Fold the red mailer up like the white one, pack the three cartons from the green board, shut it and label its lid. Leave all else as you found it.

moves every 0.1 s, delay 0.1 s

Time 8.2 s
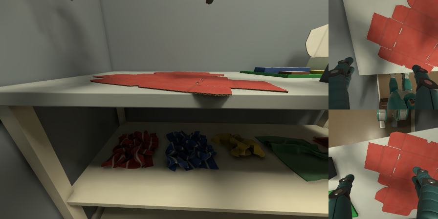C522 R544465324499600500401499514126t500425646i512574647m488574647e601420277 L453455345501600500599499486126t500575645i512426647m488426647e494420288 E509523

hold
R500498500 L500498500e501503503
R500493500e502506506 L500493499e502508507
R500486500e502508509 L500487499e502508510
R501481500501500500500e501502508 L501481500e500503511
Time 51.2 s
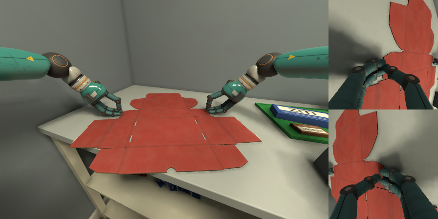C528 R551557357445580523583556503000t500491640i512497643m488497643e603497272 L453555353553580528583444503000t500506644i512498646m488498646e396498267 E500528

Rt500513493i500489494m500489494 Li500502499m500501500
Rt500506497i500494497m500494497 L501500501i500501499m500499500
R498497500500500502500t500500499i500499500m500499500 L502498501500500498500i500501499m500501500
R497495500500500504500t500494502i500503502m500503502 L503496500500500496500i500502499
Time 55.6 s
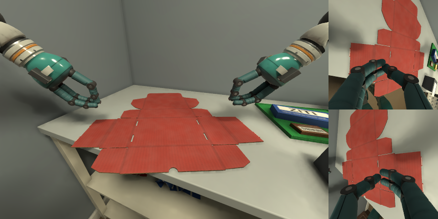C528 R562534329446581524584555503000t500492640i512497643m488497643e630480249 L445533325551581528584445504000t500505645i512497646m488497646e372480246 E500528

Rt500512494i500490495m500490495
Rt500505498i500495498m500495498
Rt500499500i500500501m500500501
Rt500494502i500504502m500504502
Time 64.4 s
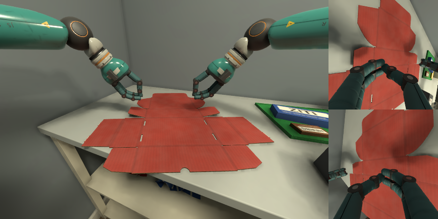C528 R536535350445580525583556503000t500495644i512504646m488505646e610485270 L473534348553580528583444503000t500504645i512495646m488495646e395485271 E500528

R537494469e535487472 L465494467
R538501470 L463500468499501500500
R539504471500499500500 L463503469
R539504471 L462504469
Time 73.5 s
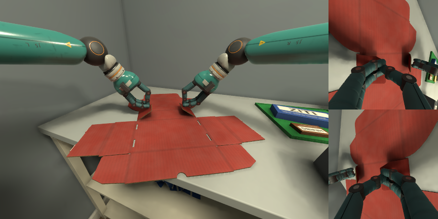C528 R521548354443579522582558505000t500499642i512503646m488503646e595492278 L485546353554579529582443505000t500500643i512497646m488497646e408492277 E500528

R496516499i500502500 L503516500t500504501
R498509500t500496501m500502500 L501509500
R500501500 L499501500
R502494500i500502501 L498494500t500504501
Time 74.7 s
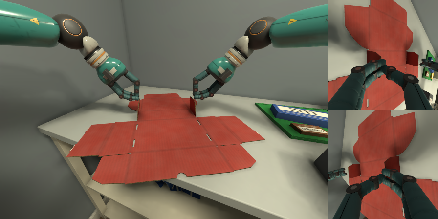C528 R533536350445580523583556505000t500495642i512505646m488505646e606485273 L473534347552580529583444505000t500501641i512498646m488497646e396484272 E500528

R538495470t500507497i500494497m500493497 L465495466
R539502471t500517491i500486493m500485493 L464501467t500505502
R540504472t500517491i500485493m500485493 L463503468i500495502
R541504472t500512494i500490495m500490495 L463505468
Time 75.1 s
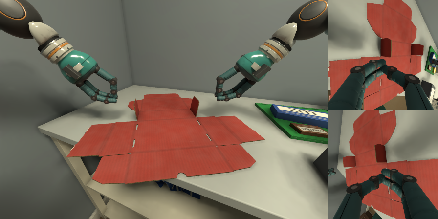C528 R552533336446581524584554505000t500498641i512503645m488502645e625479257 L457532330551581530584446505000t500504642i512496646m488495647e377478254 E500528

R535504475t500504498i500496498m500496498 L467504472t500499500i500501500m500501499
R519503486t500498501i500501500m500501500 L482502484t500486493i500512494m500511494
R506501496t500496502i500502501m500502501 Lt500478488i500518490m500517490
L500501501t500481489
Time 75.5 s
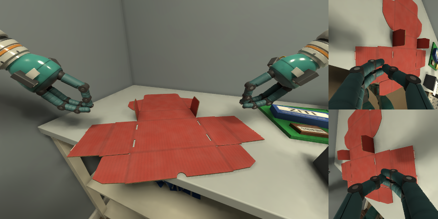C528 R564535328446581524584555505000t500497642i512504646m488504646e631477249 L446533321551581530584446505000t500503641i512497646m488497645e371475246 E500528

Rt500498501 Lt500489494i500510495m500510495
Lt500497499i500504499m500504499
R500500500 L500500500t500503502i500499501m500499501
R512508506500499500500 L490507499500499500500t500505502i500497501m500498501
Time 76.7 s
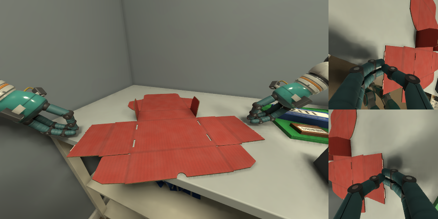C528 R581555335444581519583555509000t500496644i512505647m488505647e626490252 L430554319550581531583445509000t500504642i512495646m488495647e369482238 E500528

R493504499 L505503500t500500501
R490502499 L507501500i500501500
R490502499t500501500 L507502501
R490501499 L507502501
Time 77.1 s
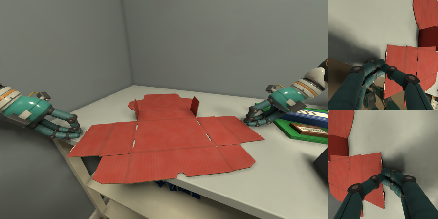C528 R578557335445581520583555509000t500495644i512504646m488503646e626490253 L432555319550581532583445509000t500505643i512495647m488497646e369483240 E500528

R490502499t500501500 L507501501e502498505
R491502499 L506501500t500499500i500502499
hold
L505503500t500499500
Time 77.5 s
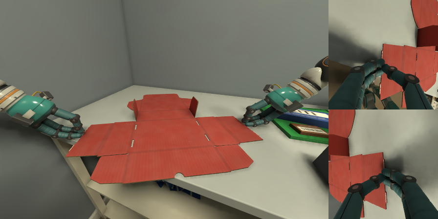C528 R577557335446581520584554509000t500496644i512504646m488505646e626490253 L433555320549581532584446509000t500504643i512495647m488495646e369482241 E500528

hold
Lm500502499
R494501500500500504500 L505501501500500496500
R494498500499500508500 L505498502501499492500i500503499m500502500
R495495501499500511500 L504494502501499490500m500503500
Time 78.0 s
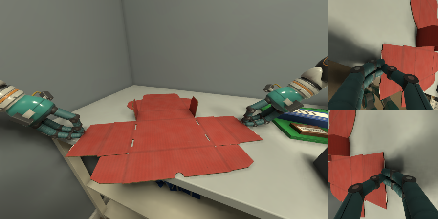C528 R577556335442579520581557508000t500496644i512504646m488507647e626491252 L434555320552579532581442509000t500504643i512495647m488493647e369483240 E500528

R495491501499500512500m500495499 L504490502502500489500t500499500
R494488500499500512500m500492498 L505487502502500488500
R493486499499499512500m500491497 L506486501502500487500m500509497
R492488499499500513500i500498499m500489496 L508487501501500487500m500511496
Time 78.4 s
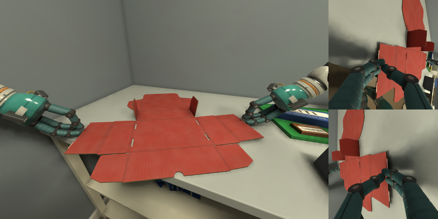C528 R576551335431570518572569508000t500496644i512504646m488513650e626493252 L434550320564569533571430508000t500504643i512496647m488486650e368485236 E500528

R490489499499500513500 L509488501501500487500
R486488498498499512500 L513487501501500487500i500502499
R482486498498499512500 L518485501501500488500
R479486497499499510500 L522486501501500490500
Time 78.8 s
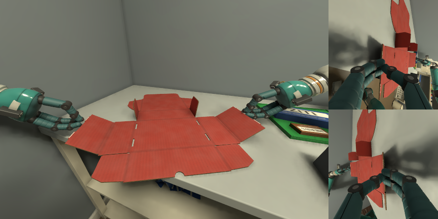C528 R573544335420557517559580506000t500496644i512504646m488504646e625495251 L437543320574557534559420506000t500504644i512496647m488496645e368489233 E500528

R478487497499500507500i500498500 L523487501501500493500t500499500
R478487498500500505500t500503499i500497499m500497499 L523488502500500495500
R478488498500500503500t500504499i500496498 L523489503
R478490498m500496498 L524491503t500499499
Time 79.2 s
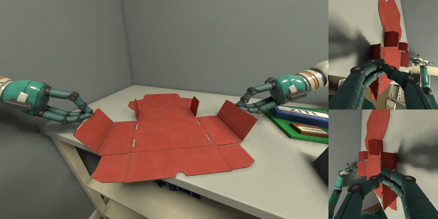C528 R563539333416551516553585506000t500496644i512504646m488504646e625496251 L447537321578552534553416506000t500504644i512496647m488496646e369490236 E500528

R478491499t500504499e501494502 L523491503i500503499
R478496498t500504498i500496498m500495498 L522496502
R478501497t500505498i500495498m500494498 L522501502
R484502498t500506498i500494498 L516502502
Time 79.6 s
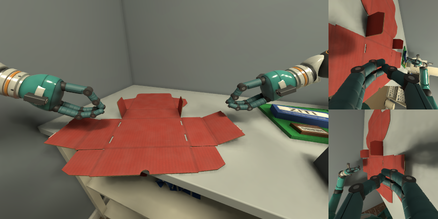C528 R554537333416551517553585506000t500497644i512504646m488504646e625495252 L456535322578552534553415506000t500505644i512497647m488496646e371489241 E500528

Rt500506497i500494497m500493497 L507501501t500498500
R499501500t500505498i500495498m500495498
Rt500501500i500498499m500497499
Rt500500501i500499499m500499499
R500500500
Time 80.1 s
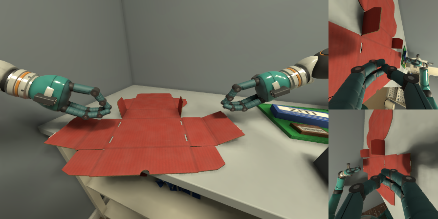C528 R552537332416551517553585506000t500496645i512504647m488505647e625495252 L458536322578552534553415506000t500504644i512496647m488496646e372490242 E500528

Ri500499500
L499501500
hold
Rt500500499m500498500
Rt500499500
hold
Rt500501500i500498499m500498499
Rt500501500i500499499
hold
hold
hold
hold
hold
hold
hold
Lt500498499
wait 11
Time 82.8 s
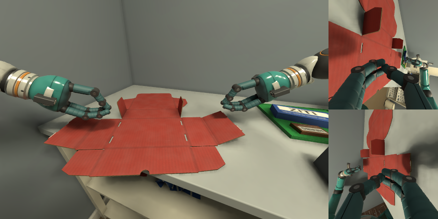C528 R552537332416551517553585506000t500496645i512505647m488504647e625495252 L458536322578552534553415506000t500504644i512496647m488496646e372490241 E500528

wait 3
Lt500498500
hold
L498500501
R504500500500500498500 L488500504499502506500i500502499
R508499500500501496500 L476499507498505514500
R510498499500501496500 L469498508498506518500
R510499499499501496500 L467499508497505519500
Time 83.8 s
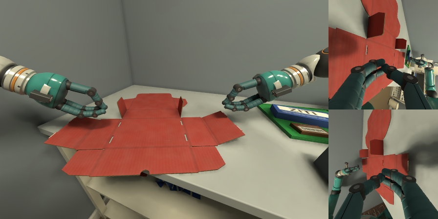C528 R554537332418554517556583505000t500496645i512505647m488504647e626493251 L451536324572562530564423505000t500504645i512496647m488496646e372484244 E500528

R510500499499501495500 L466500508497505518500
R510499499500501495500 L465501507497504518500
R510499499499501495500 L461506503498503518500
R510499499499501495500 L456509500499501518500e498484499
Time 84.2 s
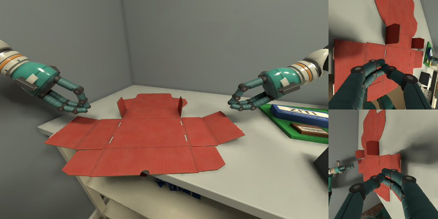C528 R559537332422560518562579504000t500496645i512505647m488505647e628489251 L435537327554581523583444503000t500504645i512496647m488496646e372477247 E500528

R510499499500501495500 L454512498499500517500
R510499499500501495500 L456514498499500516500
R510500500500500495500 L470520498499500511500
R510501500500500495500 L486524499500500505500
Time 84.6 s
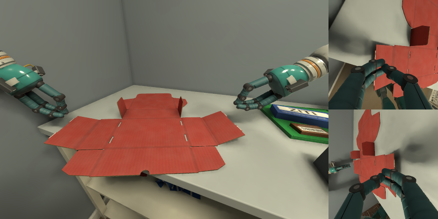C528 R563536332427566519567574503000t500496645i512505647m488505647e629486250 L416543327533592522594465503000t500504645i512496647m488496646e371474245 E500528

R510501500500500495500 L497526500
R510500500500500495500 L502522501501500498500
R510500500500500495500 L507514500500500495500
R510501500500500495500 L511506500500500493500
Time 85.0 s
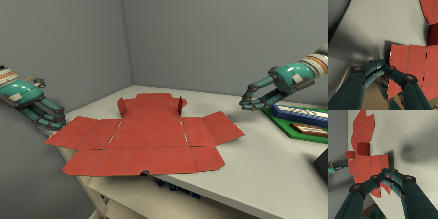C528 R568537332432571519573569503000t500496645i512505647m488505647e630483250 L415553326534592522594465503000t500504645i512496647m488496646e372479246 E500528

R510502501500500496500 L514501501501500492500
R510503501500500496500 L515501501501500492500
R511503500500500496500 L515501501500500492500
R512503500500500496500 L515500501500500492500
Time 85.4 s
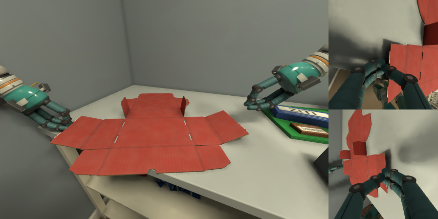C528 R572538332437575519577564503000t500496645i512505647m488505647e630482249 L421554327544587522589454503000t500504645i512496647m488496646e372482246 E500528

R511506500 L515500501500500492500
R509508500 L516500501500500492500
R507510500 L516501501501500491500
R506510501 L514501501501499492500
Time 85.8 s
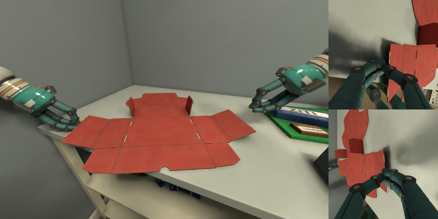C528 R577541332439577519579562503000t500496645i512505647m488504647e630483249 L428554327554581522583444503000t500504645i512496647m488496646e373486246 E500528

R504507500 L509501501500499495500
hold
hold
hold
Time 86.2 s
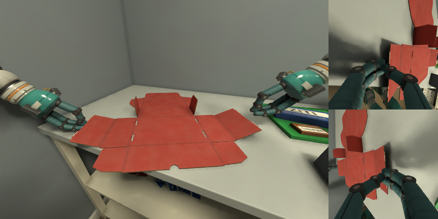C528 R578543332439577519579562503000t500496645i512505647m488505647e630484249 L431554328559577523579439503000t500504645i512496647m488496646e374488246 E500528

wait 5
R501508505500499500500 L500497499500498499500
R502516510500498500500 L500494499500497498500
R502520511500498500500 L501495499500498498500
R501517510500498500500 L502497500
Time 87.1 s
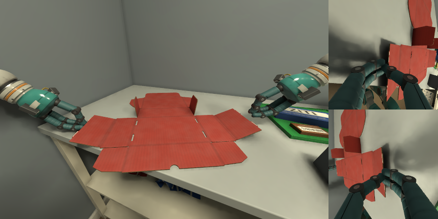C528 R579548335438577518578562504000t500496645i512505647m488504647e627488252 L431552327560576525578437505000t500504645i512496647m488496646e373487245 E500528

R496511506500499501500 L503499500
R492505502500500502500 L504498500500500499500
R491501500 L504498500
R491500499500500501500t500502499i500496498m500496498 L503499500
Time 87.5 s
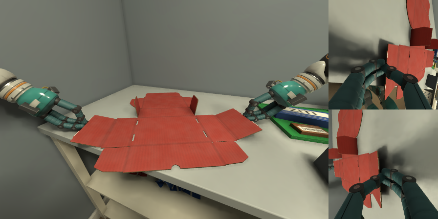C528 R577551337437576517577563505000t500497645i512505647m488505647e625490254 L432552327561576525577437505000t500503644i512496647m488496646e373487245 E500528

R490500499t500507496i500491496m500491496 L504500500t500492496i500509496m500508496
R489501499499500502500t500514492i500485492m500485492 L505500500500500499500t500484491i500516492m500515492
Rt500517489i500481490m500481490 L505500500t500480488i500520490m500519490
R493502499t500524482i500473484m500473484 Lt500475483i500525485m500524486
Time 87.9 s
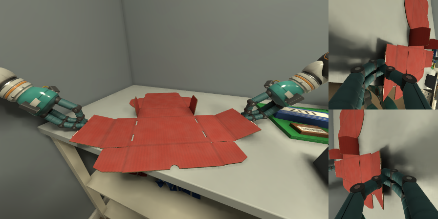C528 R575551337436575517577564505000t500502642i512504646m488505646e624491254 L433551327561575525577436505000t500499642i512496647m488496646e373487245 E500528

R494502499500499500500t500523483 Lt500479486i500522487m500521488
Rt500515491i500484491m500483491 Lt500484489i500517490m500517491
Rt500509495i500490495m500490495 Lt500485490i500516491
R499500500t500508496i500491496m500491496 Lm500516492
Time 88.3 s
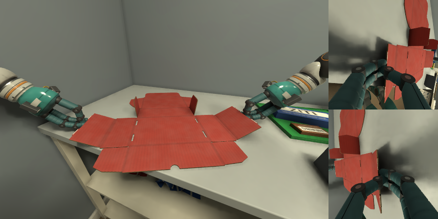C528 R573551336436575516577564505000t500503641i512500645m488500645e624491255 L433551327561575525577436505000t500497642i512499645m488498645e373487245 E500528

Rt500507497i500492496m500492496
Rt500503498i500494497m500494497
Rt500501500i500496498m500496498 Lt500484489m500516491
Rm500496498 Lt500488492i500513493m500513493
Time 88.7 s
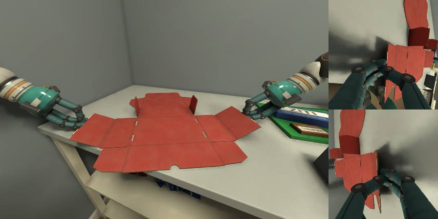C528 R574551336436575516576564505000t500502642i512501646m488501646e624491255 L433551327561575525577436505000t500497642i512499645m488498645e373487245 E500528

Rt500505497i500493496m500493496 Lt500494496i500508496m500507496
Rt500504498i500494497m500494497 Lt500500499i500503499m500502499
Rt500501499i500495498m500495498 Lm500503499
Rt500501499i500496498m500496498 Lt500489493i500513493m500513493
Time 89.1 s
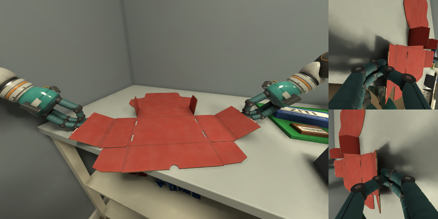C528 R573551336436575516576564505000t500502642i512502646m488502646e624491255 L434551327561575525576436505000t500499642i512498646m488497646e373487245 E500528

Rt500498500i500498499m500498499 Lt500483489i500517490m500517490
Rt500497501i500499500m500499500 Lt500482489i500518490m500518490
Rt500494502i500502501m500502501 Lt500481488i500518489m500518490
hold
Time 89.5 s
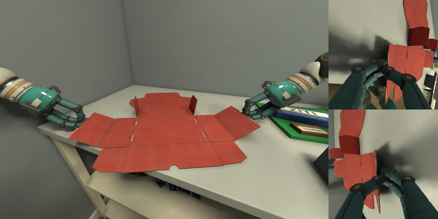C528 R573551336436575516576564505000t500501642i512502646m488502646e624491255 L434551327561575525576436505000t500498641i512499645m488499645e373487245 E500528

Rt500494502i500502500m500502500 Lt500478484i500522487m500521488
Lt500481487i500518489m500518490
Lt500487492i500514493m500513493
Rt500495502 Lt500499500i500503499m500503499
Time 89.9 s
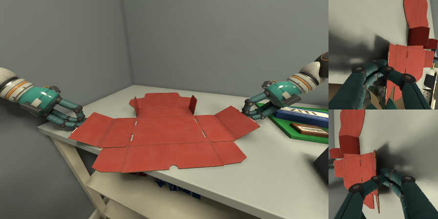C528 R573551336436575516576564505000t500500641i512502646m488502646e624491255 L434551327561575525576436505000t500497641i512500645m488499645e373487245 E500528

R500499500500500501500i500503501 L501498501500500499500
R499497500500500503500m500503501 L503495501500500497500t500499500
R497495500500500504500t500494502 L504492500500500496500
R496494500500500504500 L505492500501500496500t500497499
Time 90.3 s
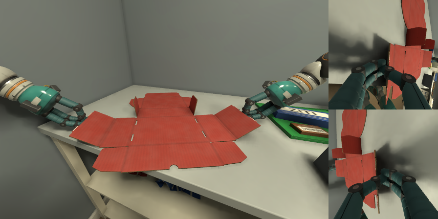C528 R573550336433573516574567505000t500500641i512503646m488503646e624491254 L435549327564573525574433505000t500499642i512498646m488497646e373487245 E500528

R495493500499500504500t500494502i500503501 L506492500501500496500i500506497
R493492500499500503500m500503501 L507491501500500496500t500496498m500506497
R491490500500500503500t500494502 L509490501500500497500t500498499i500505497m500505497
R489488499500500503500 L512489501500500498500t500500499i500503498m500503498
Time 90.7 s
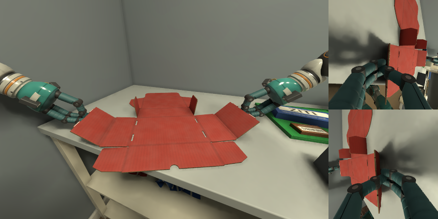C528 R570546336430569516571571505000t500499640i512503646m488503646e624491254 L438545328568569526570429505000t500498642i512498646m488497646e373487245 E500528

R486488499500500502500 L514488501500500498500t500501500m500503499
R484488499i500504501m500504501 L516489501t500500499
R484490499 L517490501t500501500i500502499m500502499e502492507
R483492499 L518491501t500505502i500499500m500499500e503493508
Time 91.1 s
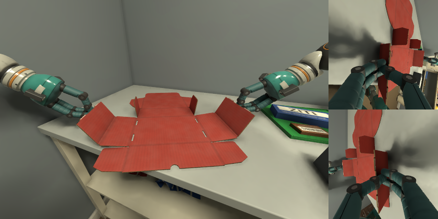C528 R564541336428568516569572505000t500498640i512505646m488505646e625489255 L444540328569568526569428505000t500499642i512498646m488497646e373485247 E500528

R482493499t500498501i500500501m500500501 L518493502t500505502
R481494499500500501500t500511494i500489495m500489495e498495504 L519495502
R480497499500500502500t500522486i500479488m500479488 L519497501500500499500i500499500
R481500499500500503500t500523484i500478486m500477486 L519500501500500497500t500501501i500502500m500501500
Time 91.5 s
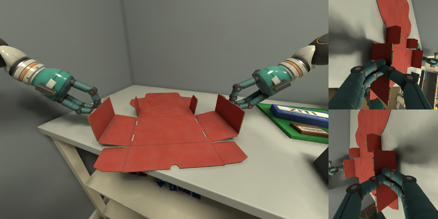C528 R556539335428567516569573505000t500500639i512502645m488503645e624488256 L452537329569568526569428505000t500500642i512497646m488496646e375484250 E500528

R483501499500500503500t500515490i500485491m500484491 L517501501500500497500m500502500
Rt500507495i500492496m500491496 L510501501i500502499m500502499
R497500500t500501499i500497499m500496499 Lt500500501m500503499
Rt500496501i500502501m500501501 L500500500i500502498
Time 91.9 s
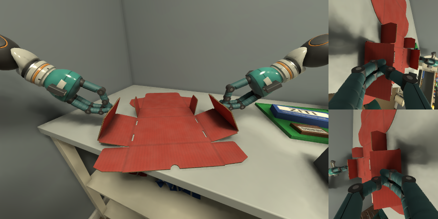C528 R551539335426565516567574505000t500501639i512501644m488502645e623489257 L456538329571566525567426505000t500500642i512498646m488497646e376486251 E500528

Rt500492504i500505503m500505503 Lt500499500i500504498m500504498
Lt500501501i500502499m500502499
Ri500504502 Lt500505502i500499500m500499500
Rt500496502i500502501
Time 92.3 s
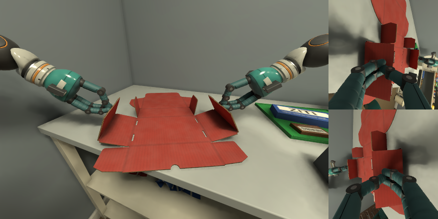C528 R551539335426565516567574505000t500495642i512506647m488506647e623489257 L456538329571566526567426505000t500500642i512497646m488496646e376486251 E500528

Rt500508496i500493496m500493496 Li500499500
Rt500521488i500482490m500482490 Lt500504501
R499502500t500528481i500475485m500475485 L504502501
R499505501t500521487i500481489m500481489 L508504501
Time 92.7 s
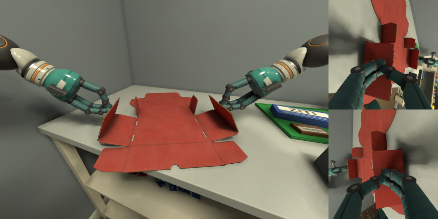C528 R551539335426565516567574505000t500501639i512501644m488501644e623490257 L457538329571566525567426505000t500500642i512497646m488496646e377486252 E500528

R505502501500500499500t500512492i500488493m500487493 L502502500
R514496501500500498500t500506496i500493497m500493497 L490496500500500502500t500504502
R519491501500500497500t500500499i500498500m500498500 L482491499500500503500t500505502i500498501
R520489501500500497500t500495502i500503502m500503502 L480489499500500503500
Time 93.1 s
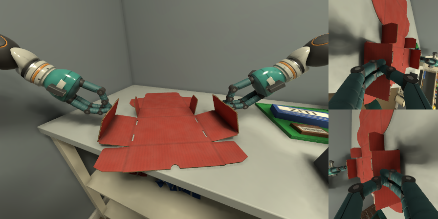C528 R556538335428567516569573505000t500501639i512501645m488501645e624488256 L454536329569567526569428505000t500501641i512497646m488496646e376484251 E500528

R514486501500500496500t500493503i500504502m500503502 L485487499500500504500t500504502i500499501
R506481501501500496500i500503502 L493482500500500504500m500499501
R493480500501500496500 L506479499499499504500t500504501i500498500
R481481499500500496500m500501501 L518480499498498503500t500505501
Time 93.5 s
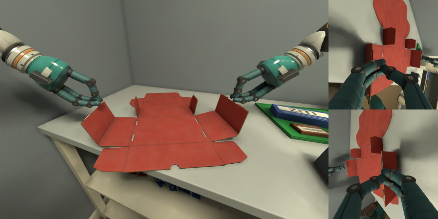C528 R559531336432571516573569505000t500497641i512504647m488504647e625482256 L451529328565571526573432505000t500501642i512497646m488497646e374478250 E500528

R471489499500500496500i500502501m500502501 L524486492496494501500m500498500
R464500500501501495500i500501500 L525495482494489499500i500497501
R461507500501501494500t500503498i500497498m500497498 L524501476492485498500
R461509500502500494500t500506498i500495497m500495497 L523502475492484498500t500505502m500497501
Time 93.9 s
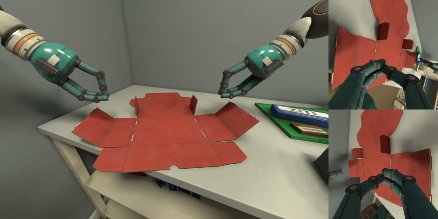C528 R544529335438576517578562505000t500495642i512505647m488505647e621480262 L461526322561574529571433522000t500502641i512497646m488497646e375473251 E500528

R462511501502500494500t500507498i500494497m500494497 L522503475492484497500i500496501
R462512500501501494500t500502501i500498499m500498499 L522503475491484497500
R461511500501501494500t500499502i500500501m500500501 L522504475491484498500i500498501
R461511500502501494500e475497521 L523504475491483498500t500493497i500506497m500506497
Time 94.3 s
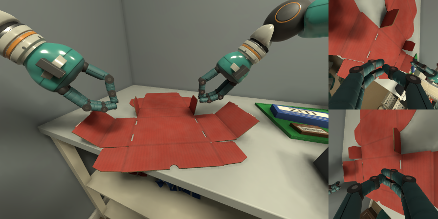C528 R528535335445581519583555506000t500497642i512504647m488504647e612481270 L471528311556575534561434545000t500506642i512494647m488494647e375472252 E500528

R462511500502501494500i500499500m500499500 L522504475491483498500t500489495i500510496m500509496
R462511500501501494500 L522503475491484497500t500488495i500510495m500510495
R461511500501501493500 L522504475491484497500t500494498i500506498m500506498
R462511501502501493500 L522504475491484498500t500501502i500500501m500500501e516516517
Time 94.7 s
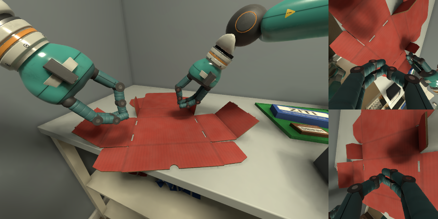C528 R511540335454586522589546506000t500496643i512505647m488505647e599480279 L480529301550578538544439566000t500502642i512497646m488497645e379478257 E500528

R473508500 L515502483494488499500t500502502i500499501m500499501e513510514
R489504500500500498500t500501500i500498499m500498499 L507500493
R499500500
L500500500
